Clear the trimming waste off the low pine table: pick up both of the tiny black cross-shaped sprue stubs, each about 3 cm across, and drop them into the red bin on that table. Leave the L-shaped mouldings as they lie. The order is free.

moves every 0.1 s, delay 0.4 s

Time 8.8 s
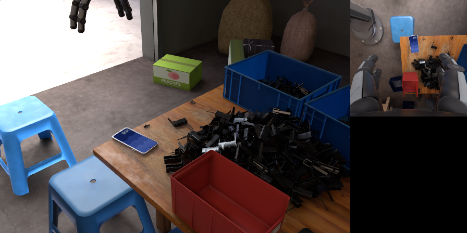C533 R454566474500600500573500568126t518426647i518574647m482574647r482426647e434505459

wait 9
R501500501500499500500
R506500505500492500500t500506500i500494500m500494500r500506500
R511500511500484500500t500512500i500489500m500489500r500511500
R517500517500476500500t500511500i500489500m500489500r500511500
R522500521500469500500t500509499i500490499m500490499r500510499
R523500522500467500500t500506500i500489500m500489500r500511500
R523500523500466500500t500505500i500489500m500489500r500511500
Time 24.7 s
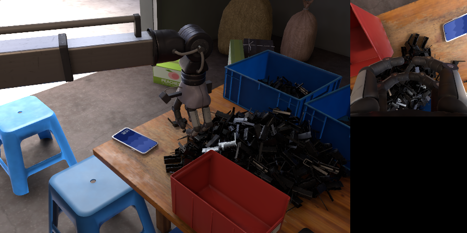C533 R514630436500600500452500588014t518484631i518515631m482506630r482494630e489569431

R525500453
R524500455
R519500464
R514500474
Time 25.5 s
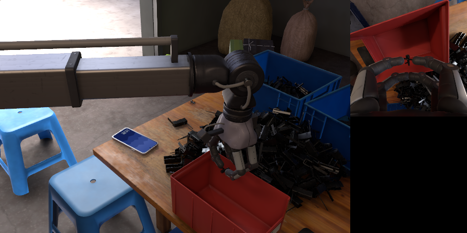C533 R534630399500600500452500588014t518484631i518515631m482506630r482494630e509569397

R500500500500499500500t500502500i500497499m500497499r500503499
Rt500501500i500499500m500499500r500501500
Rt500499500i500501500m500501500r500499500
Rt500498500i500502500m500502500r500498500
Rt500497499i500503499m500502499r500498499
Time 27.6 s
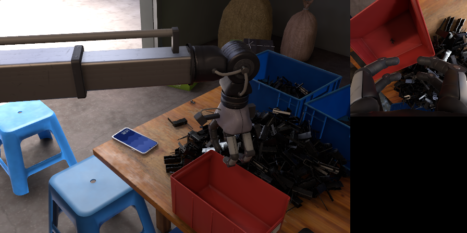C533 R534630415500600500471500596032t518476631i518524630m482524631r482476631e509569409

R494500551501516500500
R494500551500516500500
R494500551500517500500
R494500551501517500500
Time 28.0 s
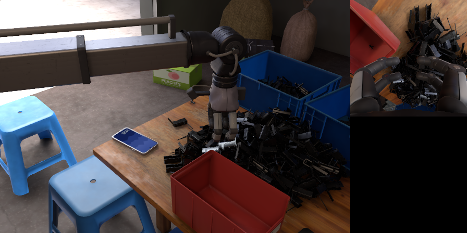C533 R531630438500600499497501600032t518476631i518524630m482524631r482476631e507569429

R494500551501517500500
R495500551500517500500
R495500552500517500500
R494500551501517500500
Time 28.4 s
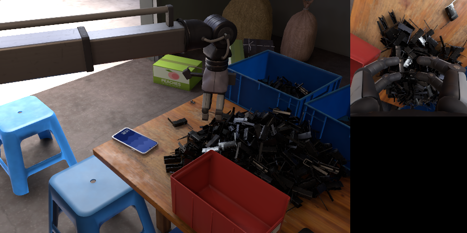C533 R529630461500600499523501597032t518476631i518524630m482524631r482476631e505569449

R494500550501516500500
R495500551500516500500
R495500551500517500500
R494500551501517500500
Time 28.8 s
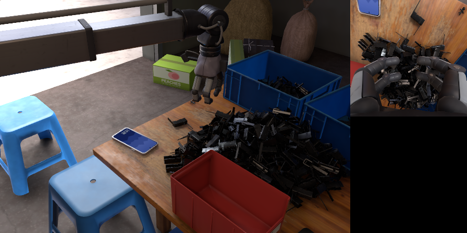C533 R526630484500600499547501588032t518476631i518524630m482524631r482476631e504569470

R494500550501516500500
R494500552500517500500
R494500551500517500500
R496500541501514500500
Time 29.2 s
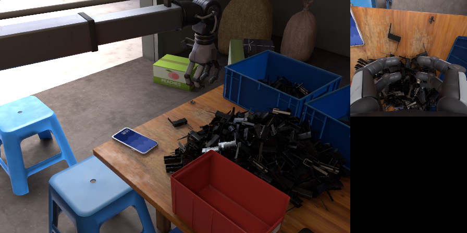C533 R524630506500600499568501573032t518476631i518524630m482524631r482476631e503569491

R497500530501510500500
R498500516500505500500
hold
hold
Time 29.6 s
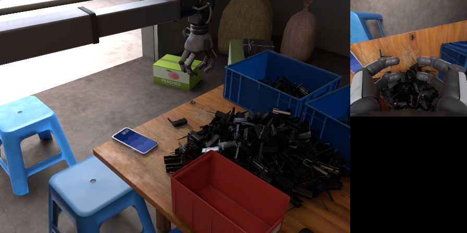C533 R521630529500600499584500554032t518476631i518524630m482524631r482476631e502569512

hold
hold
R500504500e500504499
R500510500e500510499
R500517500e500517499
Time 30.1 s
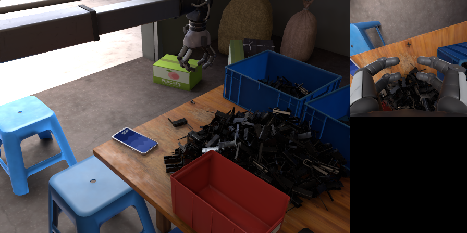C533 R521630534500600499588500548032t518476631i518524630m482524631r482476631e501569519

R500523500e500520499
R500528500e500522500
R500528500e500521500
R500529500e500522500
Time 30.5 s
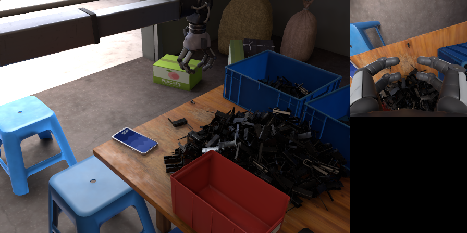C533 R521633534500600500588500548032t518476631i518524630m482524631r482476631e501571519

R500528500e500521500
R500528500e500522500
R500528500e500521500
R500528500e500522500
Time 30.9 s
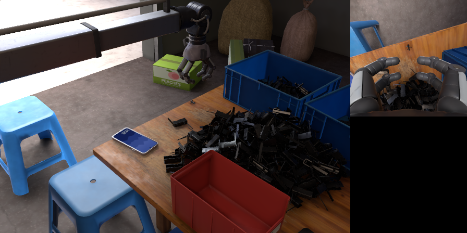C533 R521643534500600500588500548032t518476631i518524630m482524631r482476631e501581519

R500529500e500522500
R500528500e500522500
R500525500e500521500
R500520500e500520500
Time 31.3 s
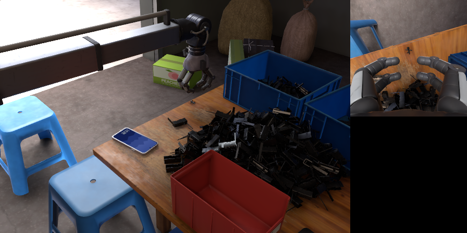C533 R521653534500600500588500548032t518476631i518524630m482524631r482476631e501590519

R500511500e500511500
hold
hold
R500500500
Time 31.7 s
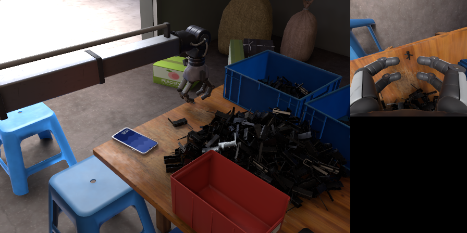C533 R521663534500600500588500548032t518476631i518524630m482524631r482476631e501600519

R500505500e500505500
R500510500e500510500
R500512500e500511500
hold
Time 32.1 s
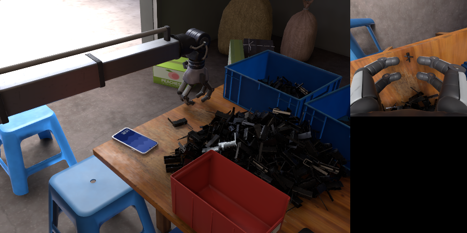C533 R521665534500600499588500548032t518476631i518524630m482524631r482476631e501603519

hold
hold
R501500500t500506500i500495500m500495500r500505500
R501500499
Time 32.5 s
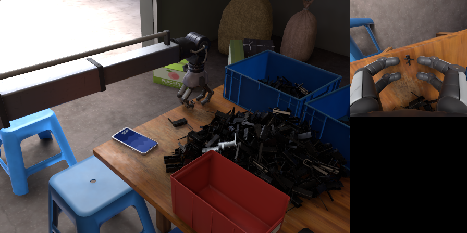C533 R521669534500600499588500548032t518476631i518524630m482524631r482476631e501607519

Rt500505500i500495500m500495500r500505500
Rt500503500i500495500m500495500r500505500
Ri500495500m500495500r500505500
Rt500502500i500495500m500495500r500505500
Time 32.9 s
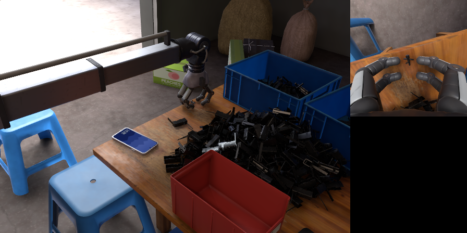C533 R521668534500600499588500548027t518479631i518522631m482522631r482478631e501607519

Rt500503500i500495500m500495500r500505500
Rt500504500i500495500m500495500r500505500
Rt500499500i500500499m500495500r500505500
Rt500499499i500500499m500495500r500505500
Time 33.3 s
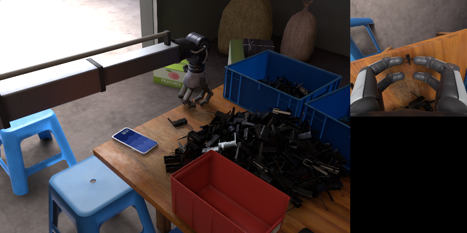C533 R521668534500600500588500548017t518483631i518516630m482516631r482484631e501607519

Rm500495500r500505500
Rm500495500r500505500
Rt500504499i500497499m500498499r500502499
Rt500506498i500494497m500496496r500505496
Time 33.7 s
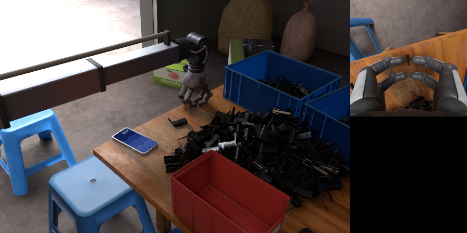C533 R521668534500600500588500548015t518483631i518514631m482510631r482490631e501607519

Rt500502500i500499500m500499499r500501499
Rt500503498i500496498m500496498r500504498
Rt500505498i500494497m500494498r500506498
Rr500506497
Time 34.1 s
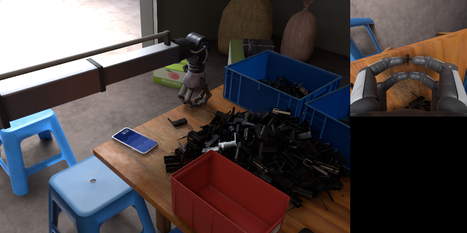C533 R521668534500600500588500548014t518484631i518514631m482507631r482493631e501607519

hold
R500497500e500497500
R500491500e500491500
R500484500e500484500
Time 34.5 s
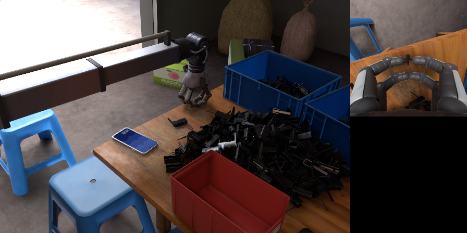C533 R521668534500600500588500548014t518484631i518514631m482506630r482494630e501607519

R500478500e500480500
R500473500e500478500
R500472500e500478500
R500472500e500479500
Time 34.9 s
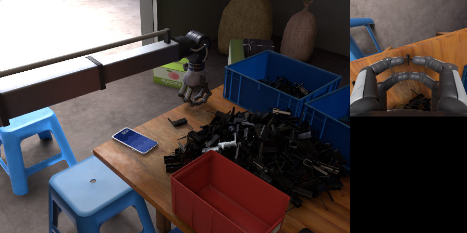C533 R521666534500600500588500548014t518485631i518514631m482506630r482494630e501605519

R500472500e500479500
R500472500e500478499
R500472500e500479499
R500472500e500479499
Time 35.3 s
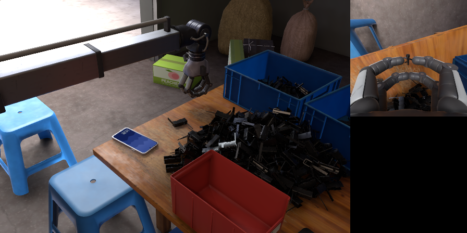C533 R521656534500600499588500548014t518485631i518514631m482506630r482494630e501596519

R500472500e500479500
R500472500e500478500
R500472500e500479500
R500473500e500479500
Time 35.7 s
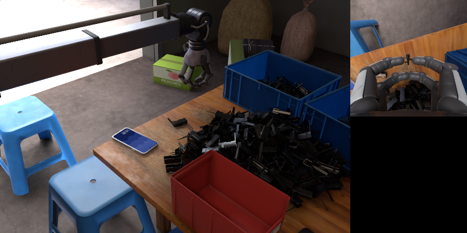C533 R521646534500600500588500548014t518485631i518514631m482506630r482494630e501586519

R500477500e500479499
R500483500e500483499
hold
hold
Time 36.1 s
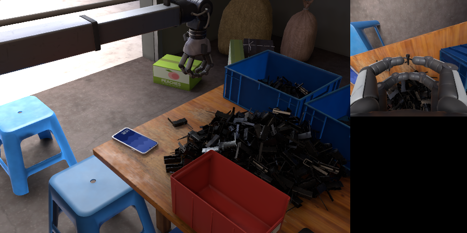C533 R521636534500600499588500548014t518485631i518514631m482506630r482494630e501576519

hold
hold
R501500488
R501500474
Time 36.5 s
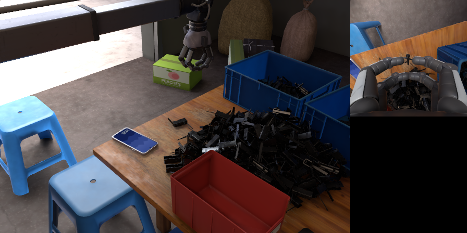C533 R521630534500600500588500548014t518485631i518514631m482506630r482494630e501569519

R501499462
R502500453
R503500449
R503500449
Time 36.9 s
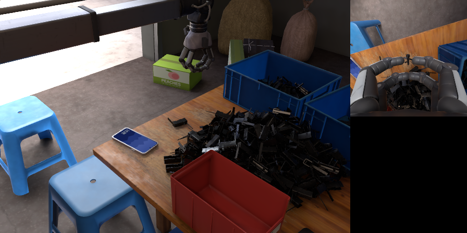C533 R521631530500600499588500548014t518485631i518514631m482506630r482494630e501569517

R503500449
R503500449
R502500449
R502500448
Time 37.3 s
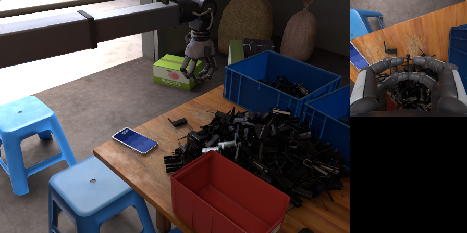C533 R522630510500600500588500548014t518485631i518514631m482506630r482494630e501569499

R503500450
R503500448
R502500450
R502500449
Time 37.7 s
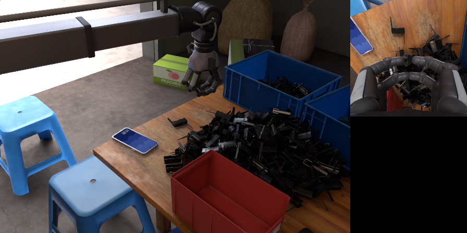C533 R523630487500600500588500548014t518485631i518514631m482506630r482494630e501569478

R503500448
R503500450
R503500449
R503500448
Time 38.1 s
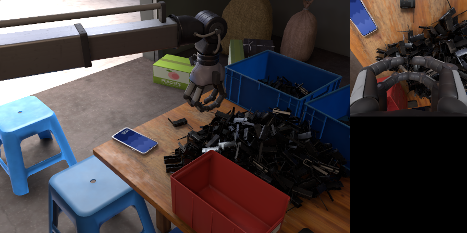C533 R524630467500600500588500548014t518485631i518514631m482506630r482494630e501569457

R502500450
R502500450
R503500449
R503500449
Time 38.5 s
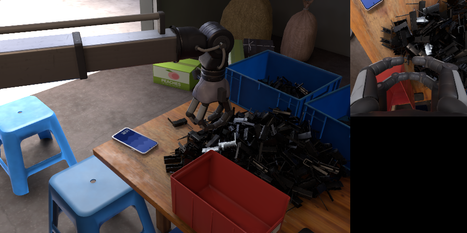C533 R525630441500600500588500548014t518485631i518514631m482506630r482494630e501569437

R503500450
R502500451
R502500458
R502500469
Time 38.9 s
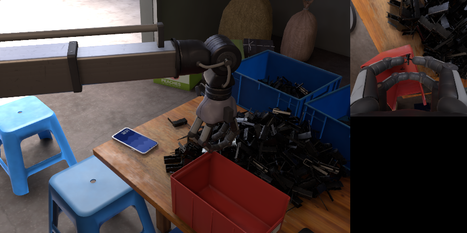C533 R526630419500600500588500548014t518485631i518514631m482506630r482494630e502569417

R501500485
R500500496
hold
hold
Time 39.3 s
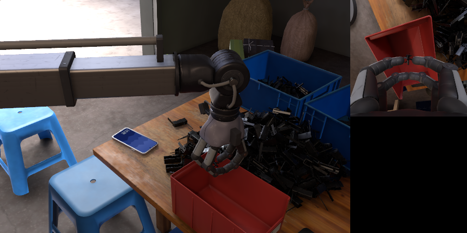C533 R527630400500600500588500548014t518485631i518514631m482506630r482494630e502569398

R500500500t500502499i500497499m500497499r500503499
R500500500500499500500t500500499i500499500m500499500r500501500
Rt500499500i500501500m500501500r500499500
Rt500498500i500502500m500502500r500498500
Rt500497500i500503500m500503499r500497499
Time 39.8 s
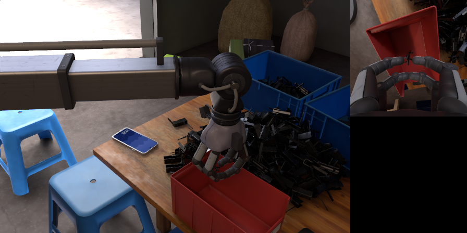C533 R527630397500600500588500548014t518485631i518514631m482506630r482494630e502569395

Rt500493500i500508500m500512500r500488500
Rt500489500i500513500m500517500r500483500
Rt500486501i500516503m500520500r500480500
Rt500487506i500517509m500520506r500480506
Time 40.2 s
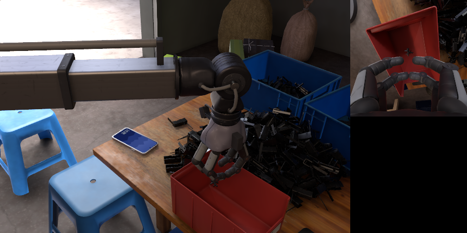C533 R527630397500600500587500549016t518483631i518516631m482508631r482492631e502569395

Rt500485513i500514513m500519513r500481513
Rt500485513i500515511m500519514r500481514
Rt500485508i500518507m500513508r500487508
Rt500484503i500520503m500517504r500483504
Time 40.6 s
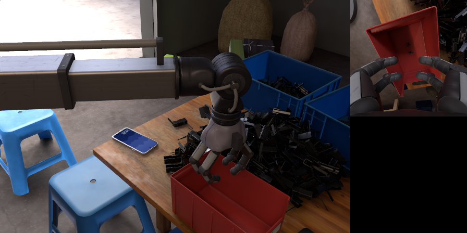C533 R527630397500600500587500549044t518470632i518530633m482526631r482474631e502569395

Rt500481501i500520501m500518502r500482502
Rt500483501i500518500m500520501r500480501
R500496500t500487500i500513499m500516499r500484499e500496499
R500489500m500510499e500489499
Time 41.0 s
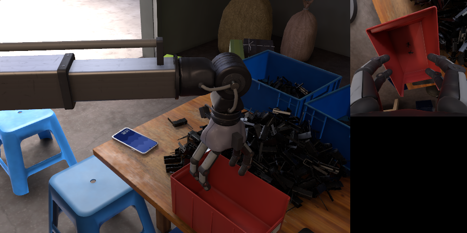C533 R527630397500600500587500549085t518450646i518551647m482548646r482452646e502569395

R500481500t500495500i500502500e500482500
R500475500t500497499e500479500
R500471500r500499500e500478500
R500472500e500478500
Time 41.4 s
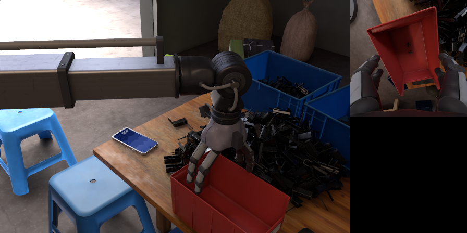C533 R527629397500600500587500549126t518430647i518573646m482571647r482429647e502568395

R500472500e500479500
R500473500e500478500
R500478500e500478499
hold
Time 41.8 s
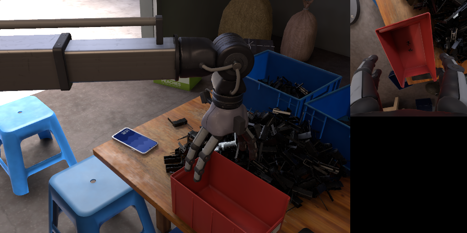C533 R527620397500600500587500549126t518426646i518574647m482574646r482426646e502559395

hold
hold
R500500500
hold
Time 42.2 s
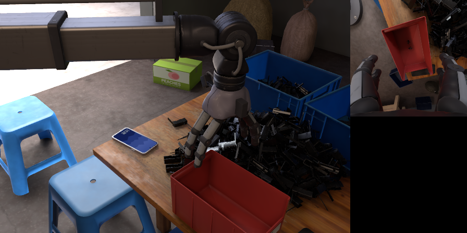C533 R527611397500600500587500549126t518426646i518574647m482574646r482426646e502549395

hold
hold
hold
hold
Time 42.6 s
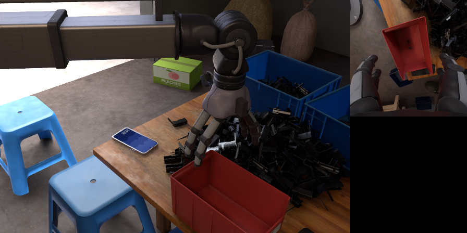C533 R527610397500600500587500549126t518426646i518574647m482574646r482426646e502549395

hold
hold
hold
hold
